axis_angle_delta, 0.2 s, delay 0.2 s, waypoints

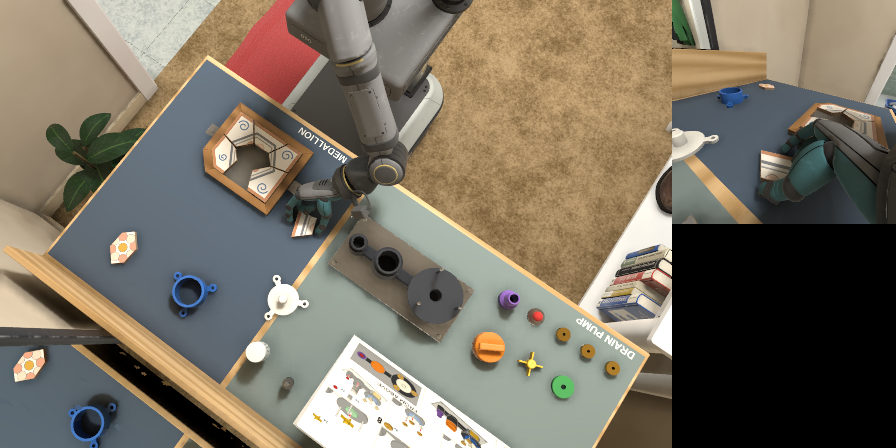R 503 191 14, 63 13 -77, 21 -98 0, 30, tips 13 10 105, 13 69 105, 6 37 63. Base. Camera 644 366 1075, -16 -12 -98, -58 82 0

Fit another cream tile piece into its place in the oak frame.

position: 0.0 0.0 0.0; rotation: 0.49 -0.17 -0.85 0.4; gripper: 2.3; thumb: 0.0 0.5 0.0; index: 0.0 -0.6 0.0; middle: 0.0 0.0 -0.1
base: 0.0 -0.1 0.0
